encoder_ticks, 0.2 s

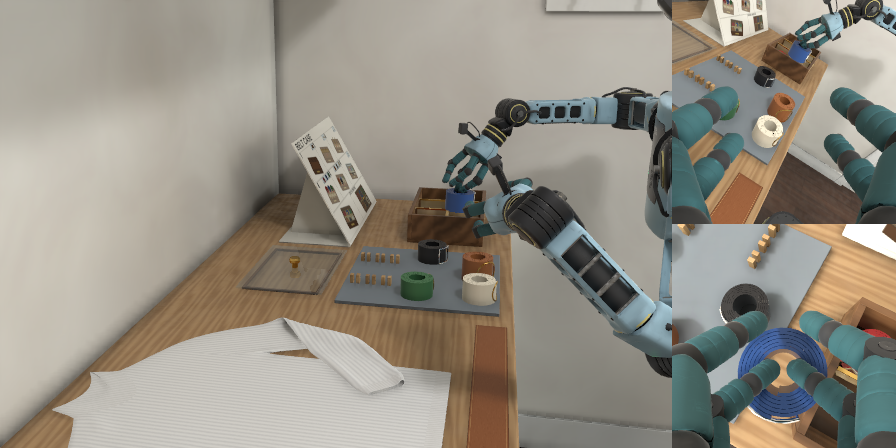R joints 69 76 -71 110 -91 51 -97, 546 -271 176, 52 39 -76, 61 -79 0, 20, tips 19 -18 131, 19 18 131, -19 10 129, -19 -11 129. L joints -7 25 40 130 -71 91 -109, 373 247 280, 42 -89 -20, -79 -46 41, 59, tips 19 38 131, 19 -38 131, -19 -38 131, -19 38 131. Torso joints 728. Base. Camera 200 1466 629, 34 -89 -30, -94 -35 0
2837,2916,1243,3295,1016,2623,949,20,19,-18,131,19,18,131,-19,10,129,-19,-11,129,1967,2332,2508,3526,1244,3086,805,59,19,38,131,19,-38,131,-19,-38,131,-19,38,131,728,0,0,2048

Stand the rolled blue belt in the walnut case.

2841,2889,1261,3139,1061,2642,859,20,19,-18,131,19,18,131,-19,61,131,-19,-61,130,1966,2331,2508,3526,1244,3087,804,60,19,37,131,19,-38,131,-19,-38,131,-19,38,131,728,0,0,2048
